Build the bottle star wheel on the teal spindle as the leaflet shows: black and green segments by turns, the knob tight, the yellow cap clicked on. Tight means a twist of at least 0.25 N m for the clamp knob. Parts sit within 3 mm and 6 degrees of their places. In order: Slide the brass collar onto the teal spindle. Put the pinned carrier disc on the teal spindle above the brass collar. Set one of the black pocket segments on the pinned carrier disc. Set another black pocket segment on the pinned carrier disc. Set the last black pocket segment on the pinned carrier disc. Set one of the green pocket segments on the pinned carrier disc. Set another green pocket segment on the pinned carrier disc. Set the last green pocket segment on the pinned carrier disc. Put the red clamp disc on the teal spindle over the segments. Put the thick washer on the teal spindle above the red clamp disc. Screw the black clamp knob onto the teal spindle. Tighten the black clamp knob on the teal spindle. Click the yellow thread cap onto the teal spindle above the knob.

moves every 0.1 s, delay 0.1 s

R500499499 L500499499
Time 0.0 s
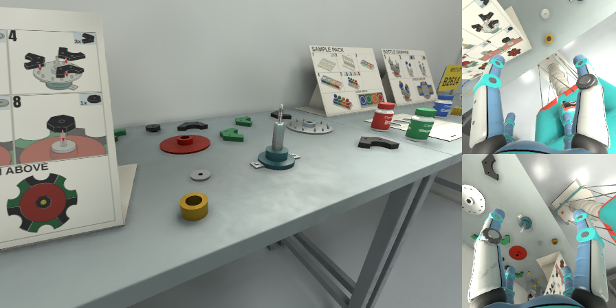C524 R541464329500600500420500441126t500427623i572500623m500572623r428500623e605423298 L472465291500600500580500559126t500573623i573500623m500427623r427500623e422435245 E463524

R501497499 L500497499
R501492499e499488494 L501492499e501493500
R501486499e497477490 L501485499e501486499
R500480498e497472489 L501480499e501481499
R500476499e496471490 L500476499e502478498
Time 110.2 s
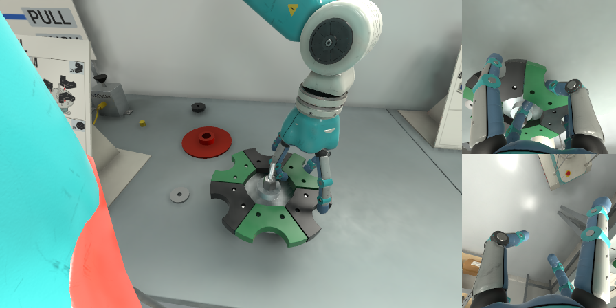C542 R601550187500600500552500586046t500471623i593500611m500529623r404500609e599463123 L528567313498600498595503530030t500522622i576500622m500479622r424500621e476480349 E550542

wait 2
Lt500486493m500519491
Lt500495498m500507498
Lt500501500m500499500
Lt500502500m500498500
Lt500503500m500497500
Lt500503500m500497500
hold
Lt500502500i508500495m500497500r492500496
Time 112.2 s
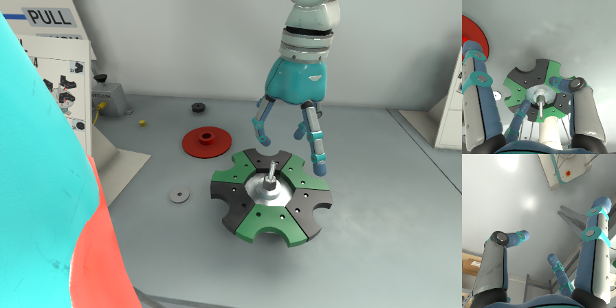C542 R601550187500600500552500586046t500471623i593500611m500529623r404500609e599463123 L520551321498600499595502530045t500529623i596500609m500470623r405500609e465469353 E550542

L485485514e481486502
L493492507
hold
hold
hold
L499499499t500501500
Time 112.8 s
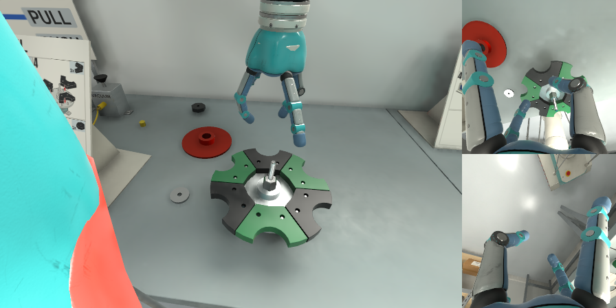C542 R601550187500600500552500586046t500471623i593500611m500529623r404500609e599463123 L515545326498600498595503530045t500529623i596500609m500470623r404500608e456463355 E550542

Lt500507502i497500503m500494502r503500503
Lt500519504i490500508m500480504r510500508
Lt500531502i482500512m500466502r518500512
Lt500535498i480500512m500464498r520500512
hold
Lt500514496m500487496
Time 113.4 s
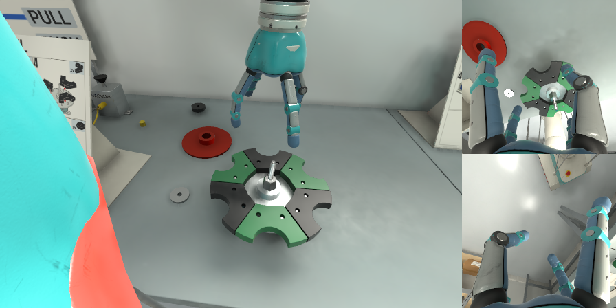C542 R601550187500600500552500586046t500471623i593500611m500529623r404500609e599463123 L515545326498600498595503530106t500560627i581500620m500440627r419500619e456463355 E550542

Lt500505498m500495498
hold
L499499501t500495500i495500500m500503500r505500501
L494504506t500487500i487500500m500512500r513500500
L487510512500501500500t500488500r512500500
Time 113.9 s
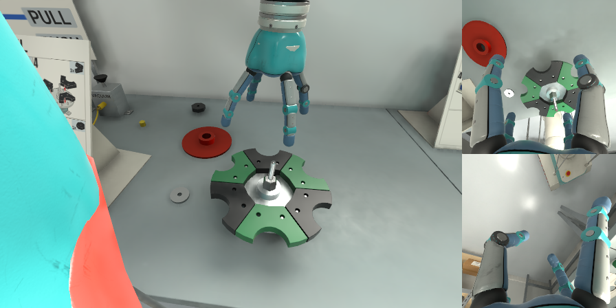C542 R601550187500600500552500586046t500471623i593500611m500529623r404500609e599463123 L515545326498600498595503530126t500573623i573500623m500428623r427500623e456463355 E550542

L479517520500502499500t500490499i490500499m500510499r510500499
L473522526t500494500i490500500m500510500r511500500
L469525529501502499500t500495500i489500500m500511500r512500500
L469526530t500495500i489500500m500512500r512500500
L469527530501502499500t500494500i489500500m500511500r511500500e478504498
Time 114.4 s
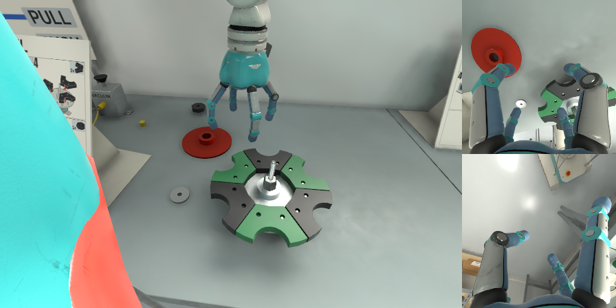C542 R601550187500600500552500586046t500471623i593500611m500529623r404500609e599463123 L504556338499600499596502528097t500556623i554500624m500446623r447500623e444466355 E550542

L469527530501502499500t500493500i489500500m500511500r512500500
L470525529500502500500t500492500i488500500m500512500r512500500
L472522527500502500500t500491500i494500500m500505500r505500500
L479517520t500491500i495500500m500505500r505500500
L486511513t500489500i496500500m500503500
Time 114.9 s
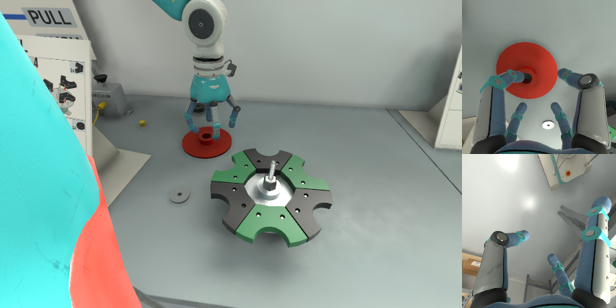C542 R601550187500600500552500586046t500471623i593500611m500529623r404500609e599463123 L489569353499600499597501525072t500547623i539500624m500461623r462500623e433469354 E550542

L493504506t500496499i490500498m500510498r510500498
Lt500498500i498500500m500502500r501500500
Lt500495500i494500499m500506499r506500499
Lt500497501i503500501m500497501r497500501
L500500499t500498500
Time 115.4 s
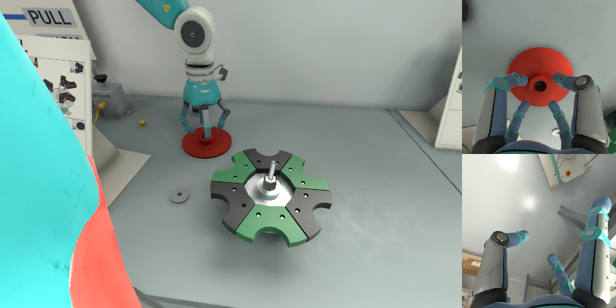C542 R601550187500600500552500586046t500471623i593500611m500529623r404500609e599463123 L484574358500600500597500524056t500537623i532500623m500468623r468500623e431470354 E550542

L500506499i503500500m500497500
L501512499r498500500
L501514499
L501513500
L500507500
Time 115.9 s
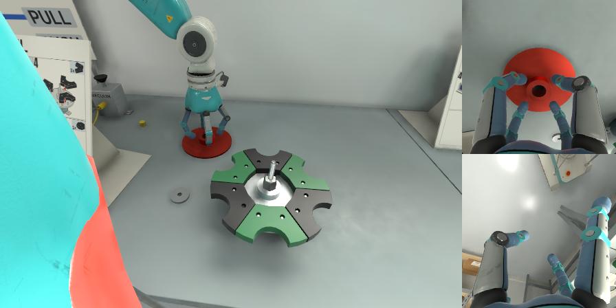C542 R601550187500600500552500586046t500471623i593500611m500529623r404500609e599463123 L484578358500600499597501524055t500534623i534500623m500466623r465500623e433473354 E550542

hold
hold
Lt500492500i492500500m500508500r509500500
Lt500498500i497500500m500503500r503500500
Lt500492498i488500497m500512497r512500497
Lt500495500i495500500m500505500r505500500
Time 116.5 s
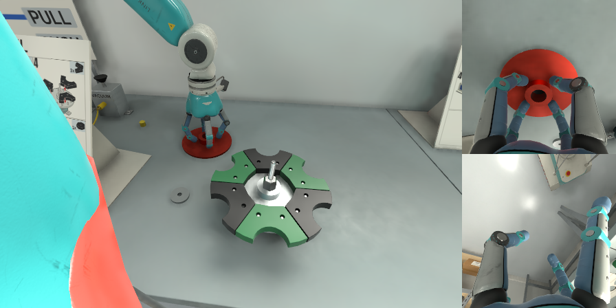C542 R601550187500600500552500586046t500471623i593500611m500529623r404500609e599463123 L485580358500600500597500524047t500530623i530500623m500470623r470500623e434475354 E550542

Lt500496501
Lt500497501i503500501m500497501r502500501
Lt500498499i496500499m500504499r505500498
Lt500491496i486500495m500514495r514500494
Lt500490495i484500493m500517493r516500493
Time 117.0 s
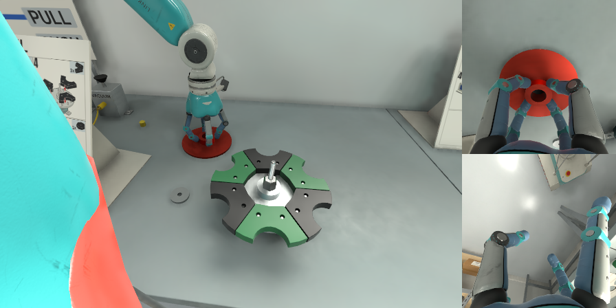C542 R601550187500600500552500586046t500471623i593500611m500529623r404500609e599463123 L485580358500600500597500524037t500524623i525500622m500474622r476500623e434475354 E550542

L499499499i486500494m500514494r514500494
Lt500492497m500513495
Lr514500494
Li486500494m500514494r515500494
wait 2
L500488500
L500476499
L504464494t500491496i485501494m500515494
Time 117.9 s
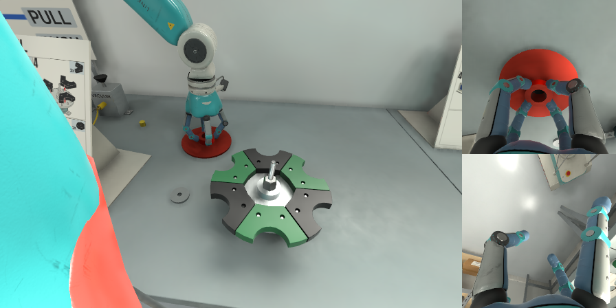C542 R601550187500600500552500586046t500471623i593500611m500529623r404500609e599463123 L484579357499600499597501524034t500523622i524500622m500476622r477500622e433474354 E550542

L508457486e492475498
L515459476500499499500t500489495i483501492m500517492r517501492e498480499
L520466466500498500500t500488495i480501491m500519491r520501491e507487501
L523470462500498500500t500487494i479501490m500521490r521501490e515493502
L525472460500498500500i479501490r521501490e520495503
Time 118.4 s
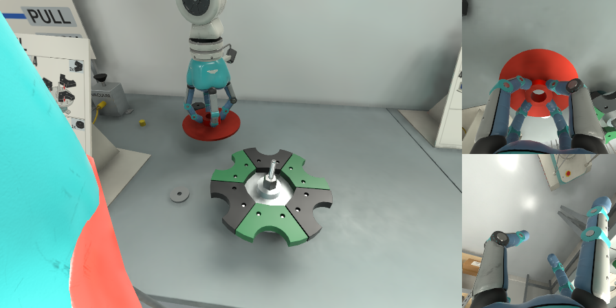C542 R601549187500600500552500586046t500471623i593500611m500529623r404500609e599463123 L490559347500600500597500525034t500523622i524500622m500476622r477500622e432464354 E550542

L525475458500498500500i479501490r521501490e526498503
L526477458500498500500i479501490r521501490
L526483456499498500500
L527487456499498500500
L526491457500498500500
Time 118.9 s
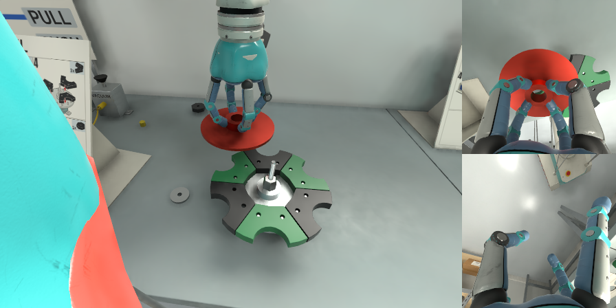C542 R601550187500600500552500586046t500471623i593500611m500529623r404500609e599463123 L504547325500600500596500529033t500523622i524500622m500476622r477500622e446463355 E550542

L524494459500498500500i479501490r520501490e544507496
L518496468i479501490m499520490r520501490e536506494
L512498480i479501490m499520490r520501490e524504495
L505499490i479501490m499520490r520501490
Li479501490m499520490r521501490
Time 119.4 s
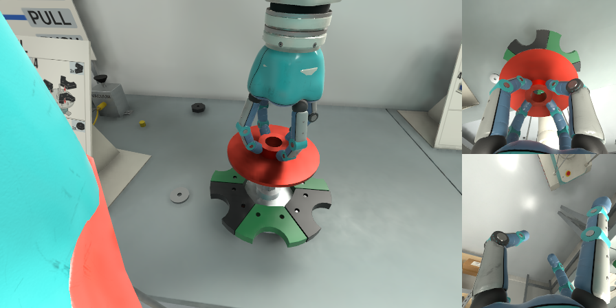C542 R601550187500600500552500586046t500471623i593500611m500529623r404500609e599463123 L515545306500600500595500531033t500523622i524500622m500476622r477500622e466467353 E550542

Li479501490m499520490r521501490
Li479502490m499520490r521502490
L500499500i479502490m499520490r520502490
L500506500i479502490m499520490r520502490
L499513500i479502490m499520490r520502490
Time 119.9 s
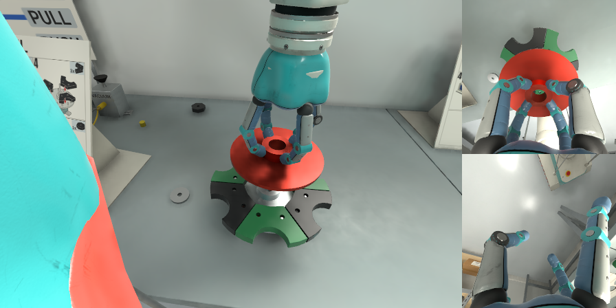C542 R601550187500600500552500586046t500471623i593500611m500529623r404500609e599463123 L516546306500600500595500531033t500523622i524500622m500476622r477500622e467467353 E550542

L499517500i479502489m499520490r521502490
L499519500i479502489m499521490r521502490
L499518500i479502489m499521490r520502490
L499515499i479502490m499521490r521502490
L499510499i479502490m499521490r521502490
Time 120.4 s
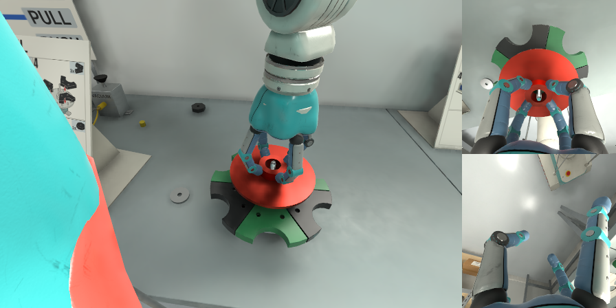C542 R601550187500600500552500586046t500471623i593500611m500529623r404500609e599463123 L516556306500600500595500531033t500523622i524500622m500476622r477500622e468474352 E550542

L500506499i479502490m499521490r521502490
L500506500i479502490m499521490r521502490
L499508500i479502490m499521490r521502490
L499507499i479502490m499521490r521502490
L500506499i479502490m499521490r521502490
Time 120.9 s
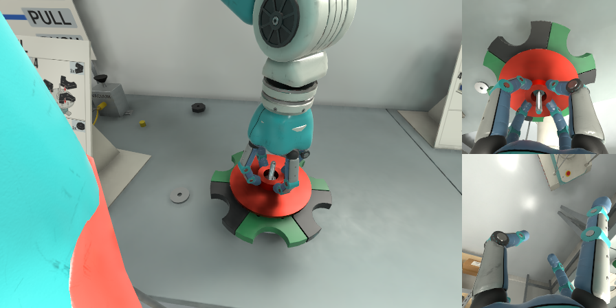C542 R601550187500600500552500586046t500471623i593500611m500529623r404500609e599463123 L516562306500600500595500531033t500523622i524500622m500476622r477500622e468478352 E550542

Li479502490m499521490r521502490
L499499500i479502490m499521490r521502490
Li479502490m499521490r521503490
Li479503490m499521490r521503490
L499499499t500490496i484502493m499516493r516502493
Lt500497499i494501498m500506498r506501498
